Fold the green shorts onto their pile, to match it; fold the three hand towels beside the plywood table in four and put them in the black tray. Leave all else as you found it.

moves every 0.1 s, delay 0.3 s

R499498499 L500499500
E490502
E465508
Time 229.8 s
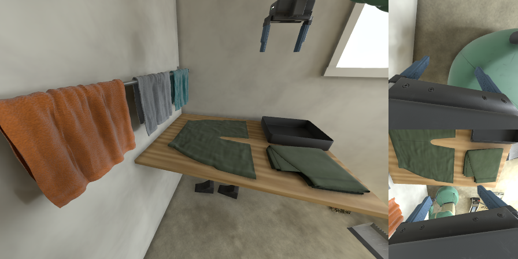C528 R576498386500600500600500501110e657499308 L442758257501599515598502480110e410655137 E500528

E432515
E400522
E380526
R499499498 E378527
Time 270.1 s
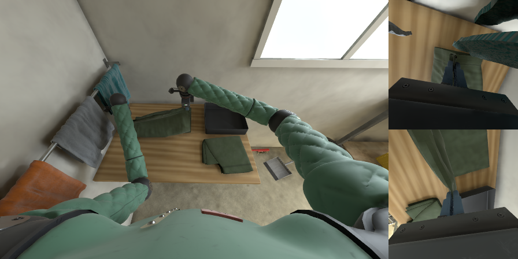C552 R490652411500598520500480598004e603616348 L381679404478597513501487599005e435678289 E500552

R502513538 L501505520499500501500
R502515536499500500500 L501506519499500500500
R502517534499500500500 L501506518499500500500
R502518531499500500500e472503505 L501507517
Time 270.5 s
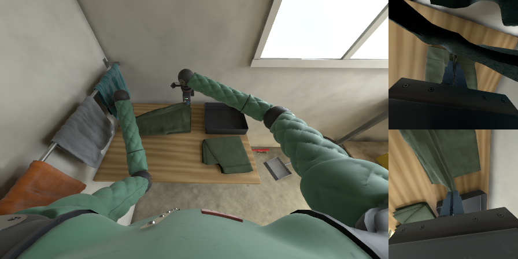C552 R490656428499598517500483598004e597614350 L382681413478597511501489599005e434674296 E500552

R503520529498500499500e470503505 L501509516499500501500
R502522526498500499500 L500509514498500500500
R502523524498500500500 L500510512
R502524522498500500500 L500509512499500501500
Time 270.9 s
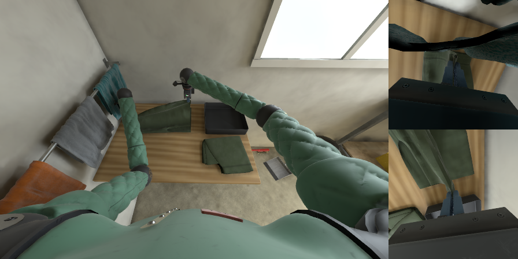C552 R490664440499599515500485599004e590614352 L382685420478597510501490599005e434671300 E500552

R502523519 L501510510499500501500
R502523516499500499500 L500510508498499500500
R502524514498500499500 L500510507
R502524512498500500500 L500510506499500501500
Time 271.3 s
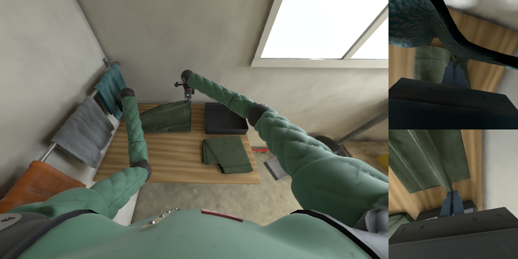C552 R490675451499599510499490599004e579614353 L382690426478597507501493600005e433668305 E500552

R502523510498500500500 L500511505498500501500
R502523507498500500500 L500510503
R502521505498500499500 L500509502499500500500
R502520503498500499500 L500509501499500500500
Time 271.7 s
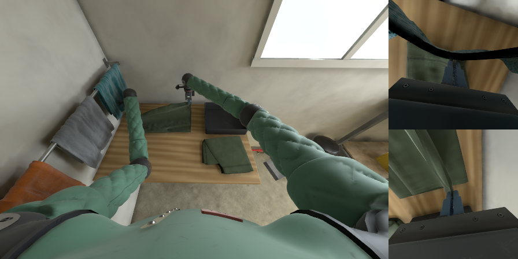C552 R490684457499600507499493600004e571615354 L382695429478597504500495600005e433666307 E500552

R502518503498500500500 L500507501499500500500
R501518502 L500508500498500501500
R502516501499501499500 L500507500
R501515499498500499500 L500506500499500500500
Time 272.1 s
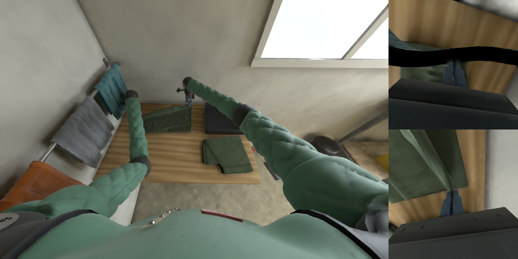C552 R490695460499600503499497600004e560615353 L382701431478598502500498600005e433665309 E500552

R502512499 L500505499
R501506498
L500500498
R502497497
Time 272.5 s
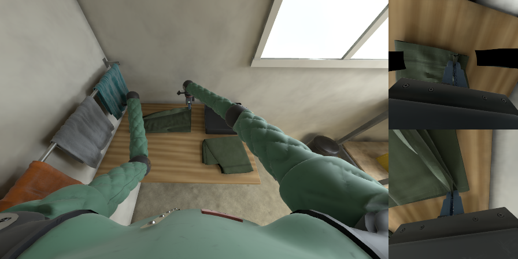C552 R490702461500600500499500600004e552615353 L382704431478598500500500600005e432664310 E500552

hold
hold
hold
hold
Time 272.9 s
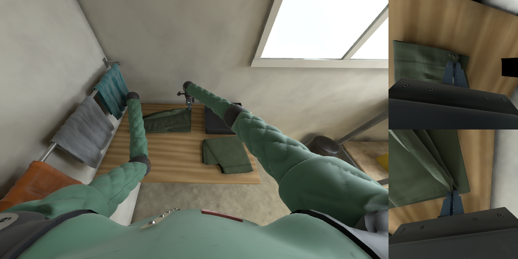C552 R490703461500600500499500600004e552616353 L382705431478598500500499600005e432664310 E500552

hold
hold
hold
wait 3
R502490492 L501495495
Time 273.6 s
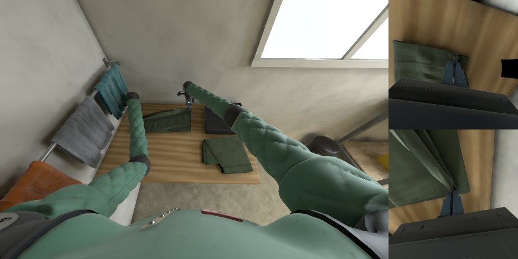C552 R490703461500600500499500600004e552616353 L382705431478598500500499600005e432664310 E500552

R501481485501501500500 L501491492
R502474480502500500500e525502500 L501487489501500501500
R502472477502500501500 L500485488
R501469474502500500500 L500485486501500500500
R500467471502500500500 L500485485501500500500
R499466470502500500500 L500484485501500500500e497503494
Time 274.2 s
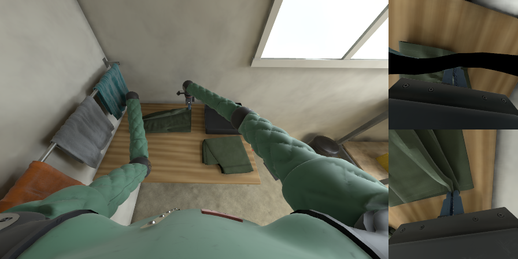C552 R491696455500600503499497600004e568618352 L382701428478597501500498600005e433667307 E500552

R500467468502500500500 L501484484502500500500
R500466465502500500500 L500484482
R501467464502500500500 L501484481501501500500
R501469464502500500500 L501484481501501501500
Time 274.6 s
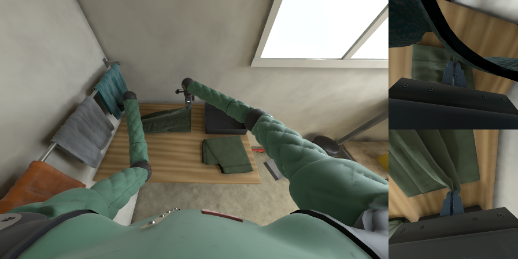C552 R490683444500600507500493600004e583620350 L382695423478597503500497600005e433670302 E500552

R501471463502500500500 L501485481502500501500
R501472464503500500500e516498497 L501486481502500500500
R500474465503500500500 L501487481
R501476467502500500500 L501487483501500500500
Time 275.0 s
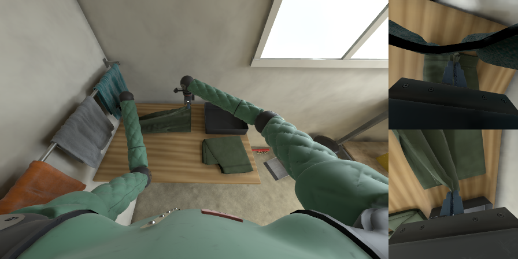C552 R491670429500599510500490599004e594621347 L382689415478597506500494600005e434673296 E500552

R501479468502500500500 L501489483501500500500
R502481470 L501490484501500500500
R501483472502500499500 L500491485501500500500
R502486477 L500492487501500500500
